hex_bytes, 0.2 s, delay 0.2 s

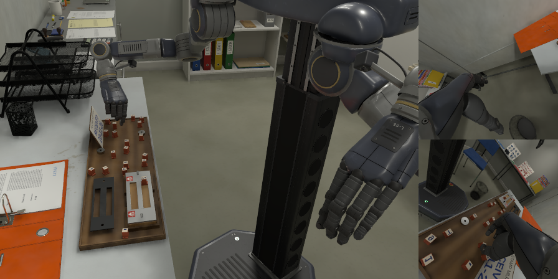R -293 643 1126, -7 100 -7, 55 -2 -83, 12, tips 15 28 125, 15 66 126, 7 44 74, -10 40 66, -22 39 60. L 214 349 385, 0 100 0, 80 0 60, 96, tips 15 12 123, 21 -106 124, 4 -106 125, -13 -107 122, -28 -104 102. Base. Camera 1461, 2 54 84, 100 -4 0

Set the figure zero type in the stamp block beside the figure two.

86163A872807856585E068008008008008008008008008008008008008008008008027FB801800800800000800800800800800800800800800800800800800800800800800800
